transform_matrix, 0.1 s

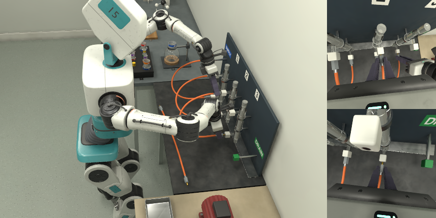R 556 -119 82, 31 17 -94, 0 -98 -18, 17. L 563 34 232, 30 -23 -92, -1 -97 24, 17. Base. Camera 82 -1235 1300, 12 73 -67, 99 -14 3
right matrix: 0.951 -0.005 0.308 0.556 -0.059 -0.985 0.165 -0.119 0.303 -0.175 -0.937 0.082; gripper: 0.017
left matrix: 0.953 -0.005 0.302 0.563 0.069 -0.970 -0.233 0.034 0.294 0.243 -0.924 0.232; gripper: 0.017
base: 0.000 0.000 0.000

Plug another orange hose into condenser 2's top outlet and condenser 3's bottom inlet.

right matrix: 0.949 -0.007 0.314 0.563 -0.062 -0.984 0.164 -0.119 0.308 -0.175 -0.935 0.082; gripper: 0.000
left matrix: 0.936 0.004 0.353 0.588 0.091 -0.969 -0.231 0.039 0.341 0.248 -0.907 0.235; gripper: 0.000
